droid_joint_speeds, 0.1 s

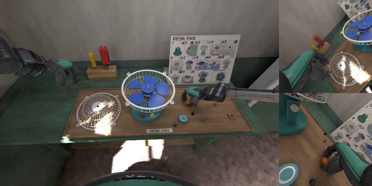R joints 82 59 -120 92 53 -19 39, 498 -273 856, 0 -1 -100, 92 38 0, 23, tips 15 27 125, 24 64 126, 6 66 126, -10 41 66, -21 39 60. L joints 63 86 -64 133 64 -60 40, 410 254 1090, 0 0 -100, -98 22 0, 23, tips 15 -28 124, 24 -66 125, 7 -65 126, -10 -40 66, -21 -39 60. Torso joints 374. Base. Head 0 49. Camera 88 0 1428, 64 0 -77, 0 -100 0

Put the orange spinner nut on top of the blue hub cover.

[0.00, 0.00, 0.00, 0.00, 0.00, 0.00, 0.00, 0.92, 0.000, 0.000, 0.000, 0.000, 0.000, 0.000, 0.000, 0.010, 0.002, 0.000, 0.000, 0.000, 0.000, 0.000, 0.000, 0.00, 0.00, 0.00, 0.00, 0.00, 0.00, 0.00, 0.77, 0.000, 0.000, 0.000, 0.000, 0.000, 0.000, 0.000, 0.000, 0.000, 0.000, 0.000, 0.000, 0.000, 0.000, 0.000, 0.000, 0.000, 0.000, 0.00, 0.00, 0.00]
